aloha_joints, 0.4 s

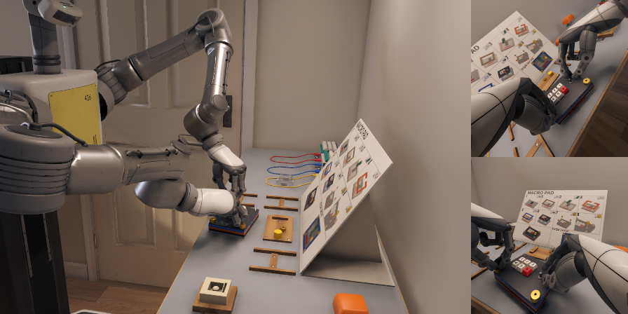R joints 75 64 -83 128 -159 44 -62, 552 -65 45, 16 57 -80, 97 7 24, 6, tips 17 40 134, 26 61 135, 7 62 135, -11 44 71. L joints 116 45 -117 121 -127 42 -82, 524 55 49, 2 1 -100, -92 40 -1, 0, tips 18 -46 131, 25 -62 134, 6 -58 133, -11 -45 65. Torso joints 650. Base. Camera 708 -917 481, -16 94 -30, 98 18 2
[2.029, 0.784, -2.050, 2.109, -2.214, 0.736, -1.434, 0.00, 0.018, -0.046, 0.131, 0.025, -0.062, 0.134, 0.006, -0.058, 0.133, -0.011, -0.045, 0.065, 1.304, 1.125, -1.449, 2.241, -2.776, 0.768, -1.088, 0.06, 0.017, 0.040, 0.134, 0.026, 0.061, 0.135, 0.007, 0.062, 0.135, -0.011, 0.044, 0.071, 0.650, 0.000, 0.000, 0.000]

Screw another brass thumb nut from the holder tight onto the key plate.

[2.026, 0.778, -2.054, 2.100, -2.203, 0.733, -1.437, 0.22, 0.015, -0.031, 0.134, 0.026, -0.071, 0.135, 0.007, -0.069, 0.136, -0.011, -0.044, 0.071, 1.285, 1.108, -1.459, 2.222, -2.789, 0.764, -1.088, 0.30, 0.013, 0.018, 0.137, 0.026, 0.062, 0.135, 0.006, 0.069, 0.139, -0.011, 0.044, 0.071, 0.649, 0.000, 0.000, 0.000]
